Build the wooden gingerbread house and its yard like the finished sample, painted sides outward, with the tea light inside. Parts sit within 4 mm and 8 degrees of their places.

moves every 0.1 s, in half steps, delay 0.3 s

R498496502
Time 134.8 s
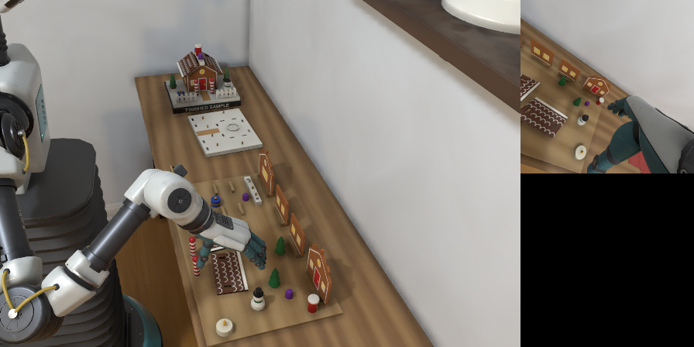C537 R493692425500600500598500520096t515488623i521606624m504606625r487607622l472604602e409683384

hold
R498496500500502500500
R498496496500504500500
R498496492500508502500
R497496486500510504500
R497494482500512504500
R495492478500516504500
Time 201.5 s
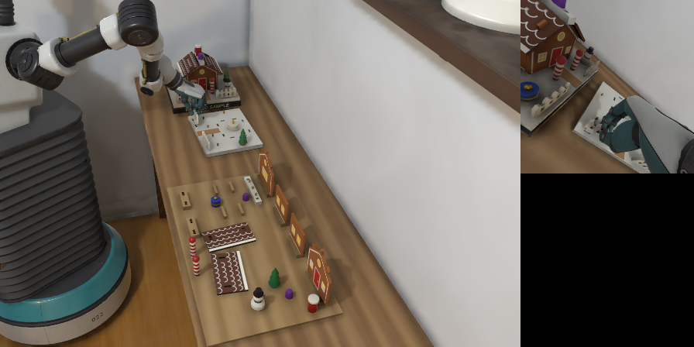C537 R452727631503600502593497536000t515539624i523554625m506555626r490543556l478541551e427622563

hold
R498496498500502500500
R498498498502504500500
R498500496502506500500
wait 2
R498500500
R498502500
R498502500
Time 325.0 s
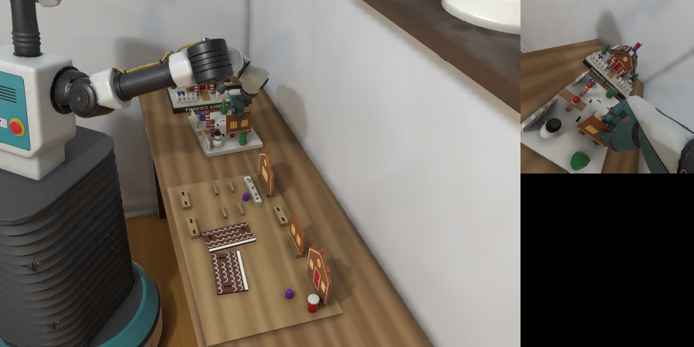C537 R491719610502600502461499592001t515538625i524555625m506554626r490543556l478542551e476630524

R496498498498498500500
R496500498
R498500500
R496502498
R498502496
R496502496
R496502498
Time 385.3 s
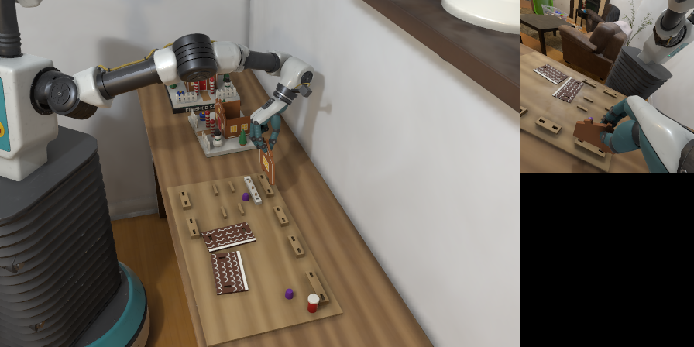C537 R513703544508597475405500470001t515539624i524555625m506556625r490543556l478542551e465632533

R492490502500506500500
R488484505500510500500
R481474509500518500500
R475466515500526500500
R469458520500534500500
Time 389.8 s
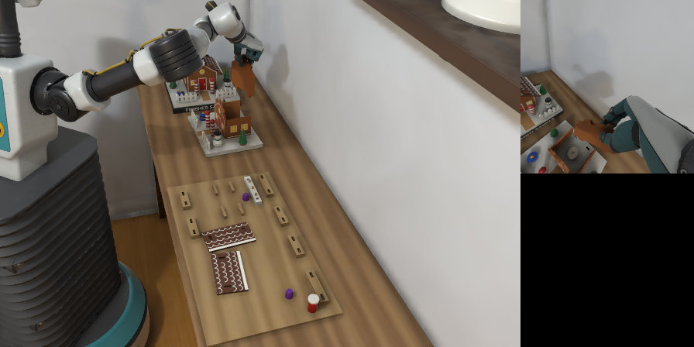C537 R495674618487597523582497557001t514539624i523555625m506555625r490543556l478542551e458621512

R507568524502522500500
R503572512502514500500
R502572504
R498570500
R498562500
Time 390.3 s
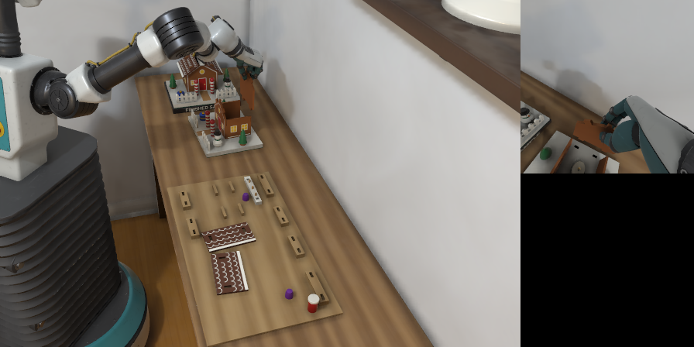C537 R498691627494596526594497535001t514539624i523555625m506555625r490543556l478542551e457616530

R496546498
R496532498
R496518498
R498510498
R498502500
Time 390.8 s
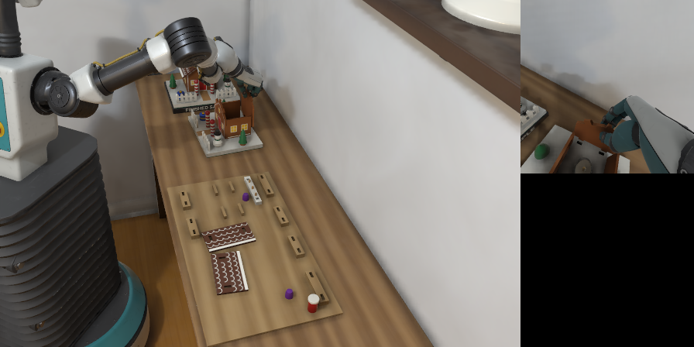C537 R498707628494596526594497533001t514539624i523555625m506555625r490543556l478542551e461623535

hold
hold
hold
hold
hold
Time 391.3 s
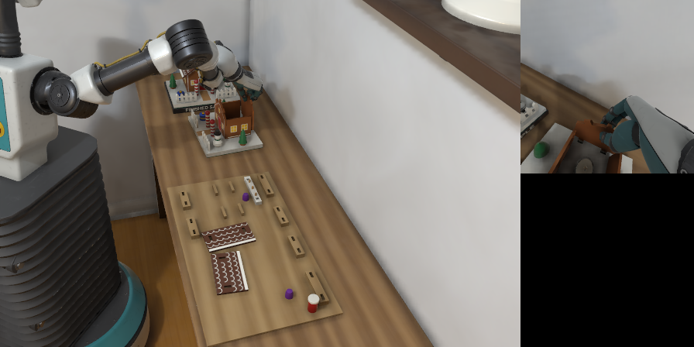C537 R498710628494596526594497533001t514539624i523555625m506555625r490543556l478542551e462625536

hold
R500494498t501513495i499493497m500494496
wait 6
R494498500
R492498498500500504500
R490500497
R494498498500502504500
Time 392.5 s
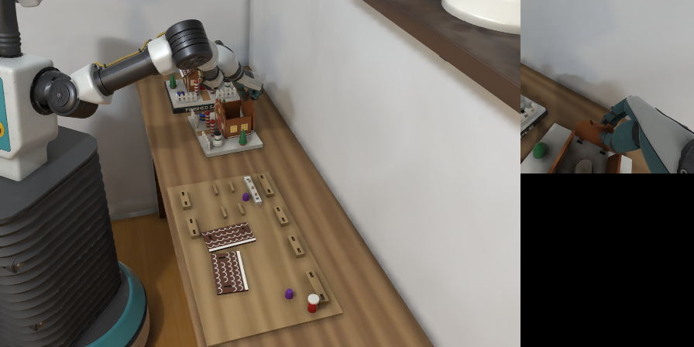C537 R498710627494596526594497533001t514539624i523555625m506555624r490543556l478542551e462625536

hold
R498500500
R496502500
R496502498
R498500498
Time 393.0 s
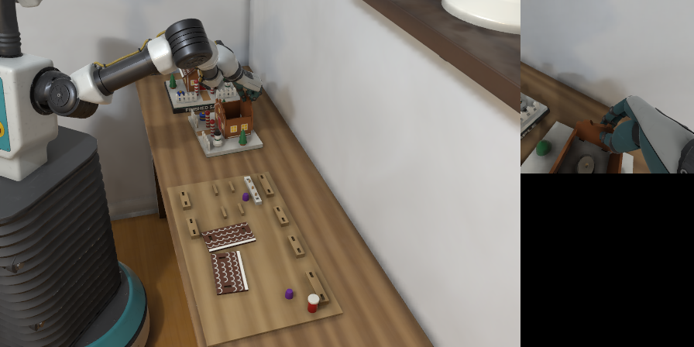C537 R497710627492596526595499533001t514539624i523555625m506555624r490543556l478542551e462624536

R498502498
R498504500
R496506500
R498506498
R498506498
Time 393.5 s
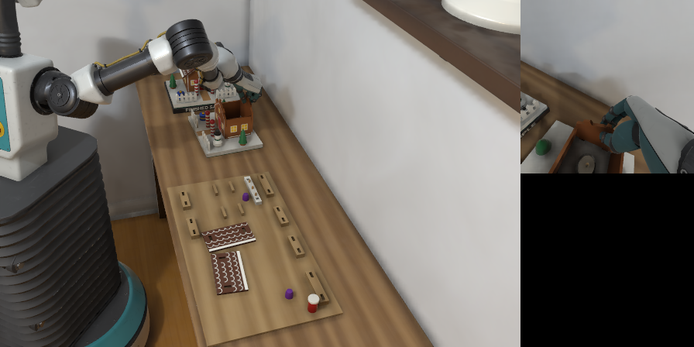C537 R497712627492596526595499533001t514539624i523555625m506555624r490543556l478542551e462625536

R498504498
hold
hold
hold
R498496500t501507498i499497499m500497499
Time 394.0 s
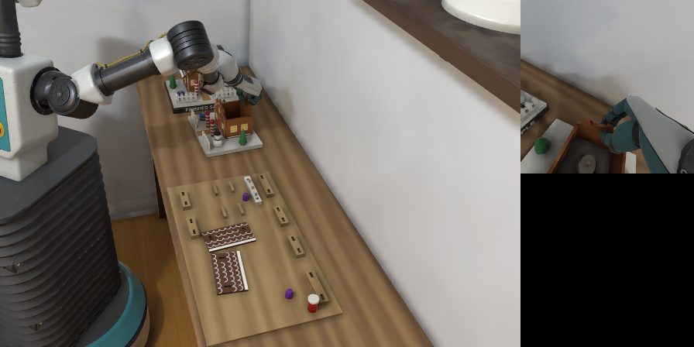C537 R497714627492596526595499533001t514539624i523555625m506555624r490543556l478542551e463626537

Rt500501500i500499500m500499500
Rt500498500i500502500m500502500
Rt500496500i500504500m500504500
hold
Rt500497500r500500501l500500501
R496496498t500498500i500502500m500501500r500500503l500499503
Rt501498500m500501500r500499503l501497504
R498492498t501496500i500504500m500504500r500498507l500499504
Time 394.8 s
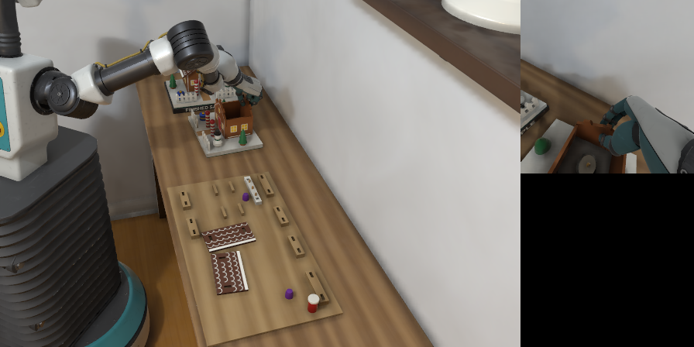C537 R497714627492596526595499533010t514535624i523559625m506559625r490543556l478542551e463626537

R498484500l500499502
R498472498i500503500r500500504l500500502
R496460494498502500500r500500502
R499456486498508500500t500488500i500512500m500512500r500500502l501500502
R501458476496516498500t500477500i500523500m500524500
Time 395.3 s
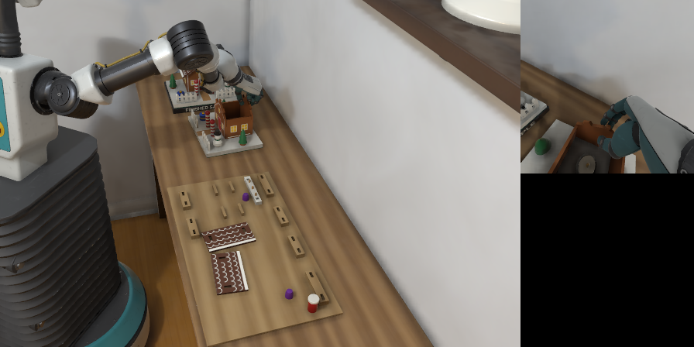C537 R497713627492596526595499533018t515530624i523563625m506563625r490540564l478540555e463626537

R504472466494524498500t500478500i500521500m500522500l500500502
R506490458490530497500l500500502
R507504452490536499500m500504500
R507510450490538499500
R507512448488538499500
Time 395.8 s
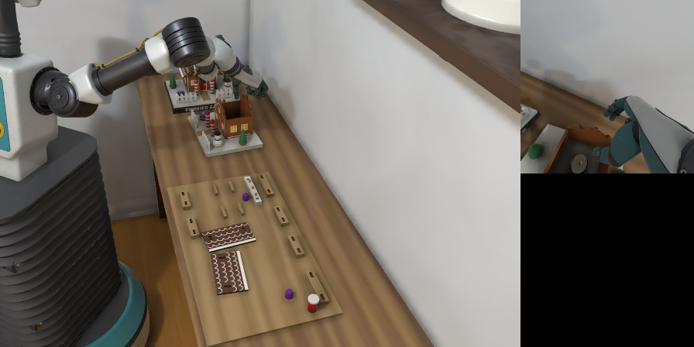C537 R498705622496597524598499521063t515508625i523586625m506586625r490541566l478539558e461622533

R509512446488538499500
R509512448488538501500
R509512448490538501500
R509510452490536501500
R508510456492532502500
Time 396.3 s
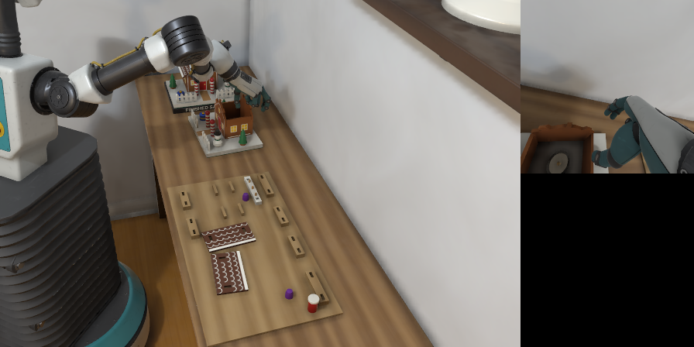C537 R501708609502599515599500488068t515505624i523588625m506588625r490541566l478539559e461621533

R506506466492526502500
R503504476494518502500
R501500486
R498498492498504500500
hold
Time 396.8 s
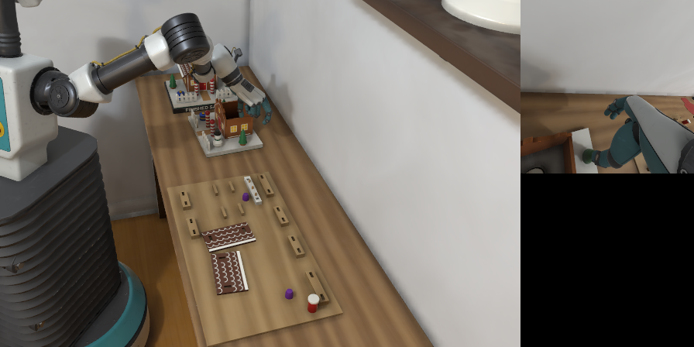C537 R504712599503600507593500462068t515505624i523588625m506588625r490541566l478539559e460621536

hold
hold
B499501497
B497503487
B493505472
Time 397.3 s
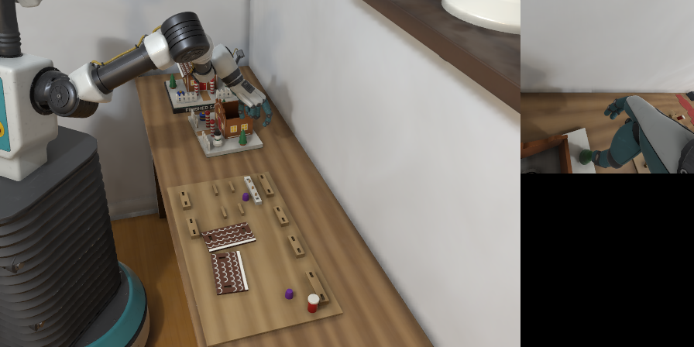C537 R504712597503600506591499459068t515505624i523588625m506588625r490541566l478539559e460621537

B490508457
B487510444
B485512435
B483514429
B483515426
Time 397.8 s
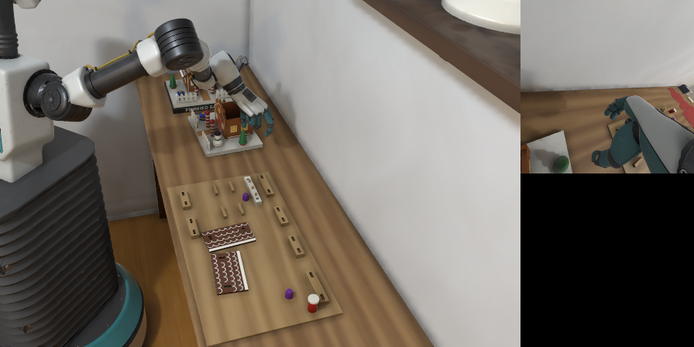C537 R506712580504600505587499451068t515505624i523588625m506588625r490541566l479539559e457621526

B483515425
B484514429
B485513435
B487511445
B490508457
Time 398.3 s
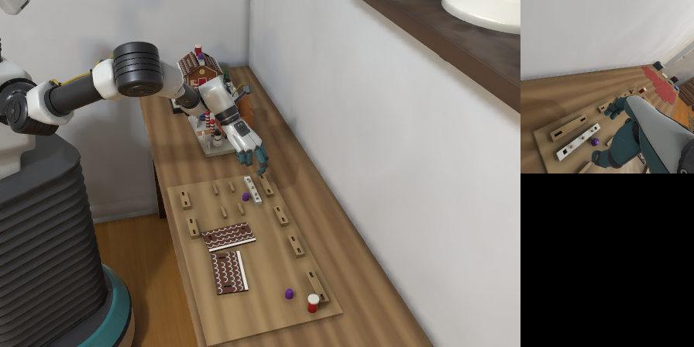C537 R501712530505600505571499430068t515505624i523588625m506588625r490541566l479539559e441621492

B493505471
B497502486
hold
hold
hold
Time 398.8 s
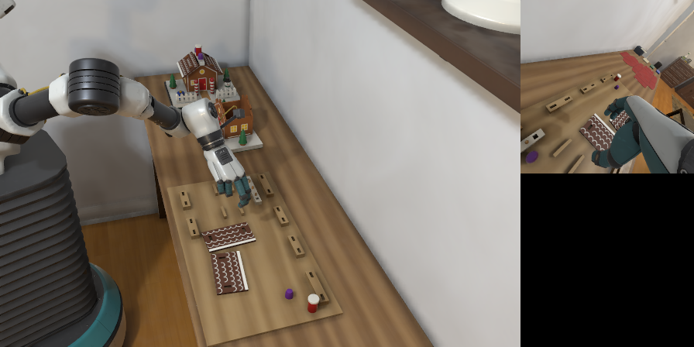C537 R492712501506600504559499419068t515505624i523588625m506588625r490541566l478539559e424621471

hold
R492502494500504500500
R493514486498510502500
R491532473498518504500
R488544463498522506500
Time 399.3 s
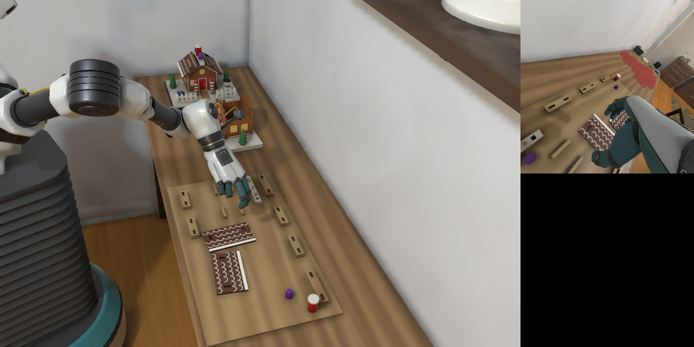C537 R492712501506600503559499419068t515505624i523588625m506588625r490541566l478539559e424621470

R486552459498526506500
R484554459498526506500
R488544469498520504500
R491534479498514502500
R495520490
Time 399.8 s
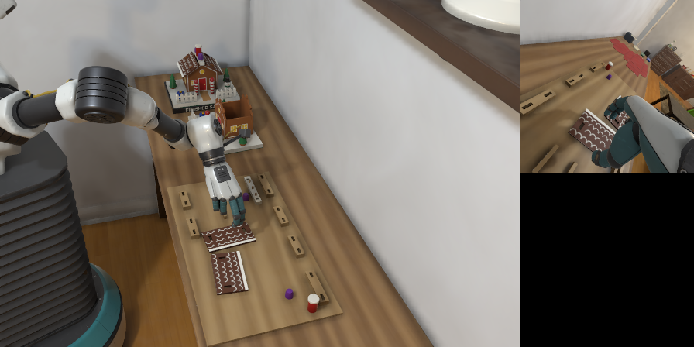C537 R489724492502600501542500409068t515505624i523588625m506588625r490541566l479539559e427626472

R496508498
R498500500500500500500
hold
hold
hold
